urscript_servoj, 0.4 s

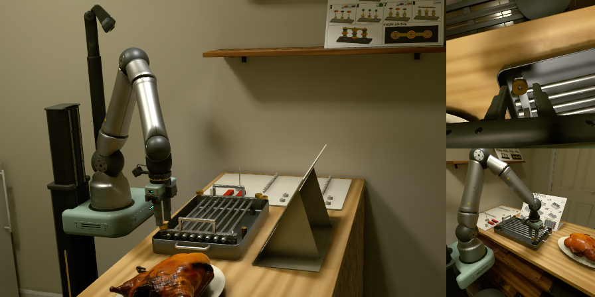R joints -2 18 -45 125 19 43 132, 354 -235 98, 1 0 -100, 13 99 0, 37. Torso joints 497. Base. Camera 1052 -1711 690, -31 92 -23, 95 31 -4
servoj([-0.0407, 0.3166, -0.7785, 2.1874, 0.3343, 0.7497, 2.3092])
rq_move(168)
set_torso([0.497])
set_base([0.000, 0.000, 0.0000])

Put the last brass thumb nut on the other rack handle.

servoj([-0.2513, 0.1847, -0.7688, 2.1874, 0.1826, 0.8246, 2.4627])
rq_move(157)
